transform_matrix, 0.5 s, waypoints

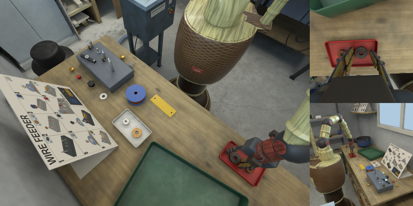R 537 298 786, 0 0 -100, -30 -95 0, 55. Camera 748 3 1438, -40 -17 -90, -43 90 2
matrix: 0.953 -0.304 0.002 0.537 -0.304 -0.953 -0.001 0.298 0.002 0.001 -1.000 0.786; gripper: 0.055

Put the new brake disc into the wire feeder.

matrix: 0.953 -0.304 0.008 0.544 -0.304 -0.953 0.002 0.263 0.007 -0.004 -1.000 0.842
